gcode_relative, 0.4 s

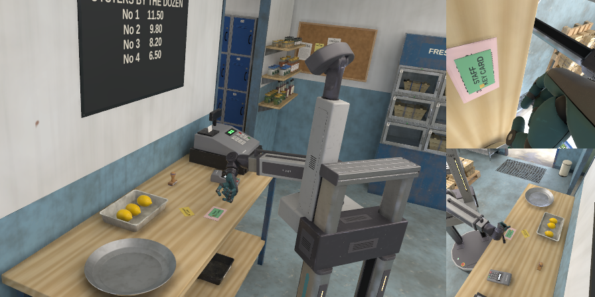R 310 435 999, -37 87 -33, -66 -50 -57, 1, tips 17 33 104, 18 63 104, 7 36 87, -9 31 79, -18 32 70. Camera -1243 1150 1895, 85 -39 -35, -38 -92 9

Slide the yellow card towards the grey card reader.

G91 G1 X0.0 Y0.0 Z0.0 A0.0 B0.0 C0.0 S61.2
M100 (thumb) 1.0 -37.2 18.4
M100 (index) -0.8 42.8 6.6
M100 (middle) -3.1 40.3 27.8
M100 (ring) -2.9 19.0 25.3
M100 (little) -2.2 7.4 15.4
